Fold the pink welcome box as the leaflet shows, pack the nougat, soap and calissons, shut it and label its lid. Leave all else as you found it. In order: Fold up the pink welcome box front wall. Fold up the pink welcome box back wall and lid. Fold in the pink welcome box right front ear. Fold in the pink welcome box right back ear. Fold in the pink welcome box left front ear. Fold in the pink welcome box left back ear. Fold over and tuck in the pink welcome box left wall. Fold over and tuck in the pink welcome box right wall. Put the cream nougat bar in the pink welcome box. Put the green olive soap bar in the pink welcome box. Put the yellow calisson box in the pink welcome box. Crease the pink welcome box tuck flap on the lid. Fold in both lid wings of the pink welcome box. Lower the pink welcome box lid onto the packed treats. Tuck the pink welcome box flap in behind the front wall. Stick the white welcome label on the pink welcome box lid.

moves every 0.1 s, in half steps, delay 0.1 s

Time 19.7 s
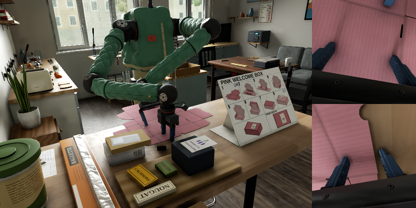C521 R508631481496600506551507414060e408578552 L495629518530581449414500449110e577515582

R490498520 L507534499
R491496516 L508534497
R492494514
R493490512
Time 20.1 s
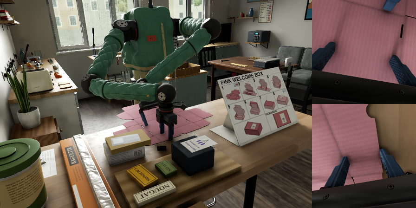C521 R507631483497600505551506414062e405579553 L495629518530581450414500449110e578515582

R493484512 L509534495
R492480514
R491476516
R491474516
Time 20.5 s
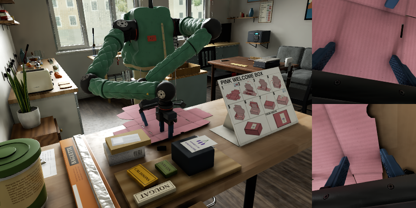C521 R507628483497600504551505414063e404578553 L495629518530582450414500449110e578515582

R490474520 L508534497
R487472523
R484470528
R481470531509500506500 L507534499
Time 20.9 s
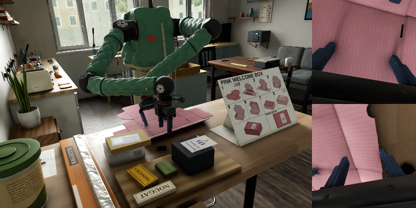C521 R505621485498600504551504414062e401576553 L495629518530582450414500449110e578515582

R480470533526500515500e518468477
R482472534545500527493e542432454 L504534500
R480480539556500533500e554418446
R477490547561500535485e558420452
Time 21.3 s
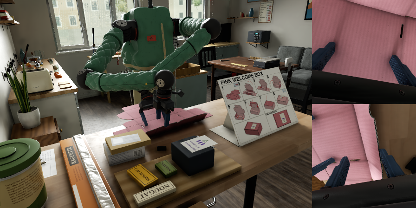C521 R502614490489598519550522416058e403568548 L495629518530581450414500449110e578515582

R473512552557500534500e553422459
R473534552547500528494e546428467
R473554545535500521500e536460480 L504534500
R480538529521500513500e525490493
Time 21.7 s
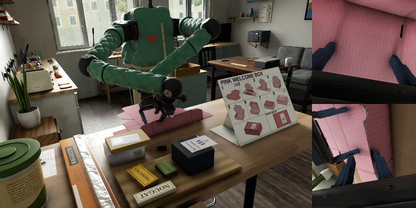C521 R497614499468579553540562432037e411550539 L495629518530581450414500449110e577515582

R490518515509500506500e517494496
R500500500496500499500e511482494
R510492485476500486500e487462495 L504534501
R519488469453500472500e457456500 L503532503
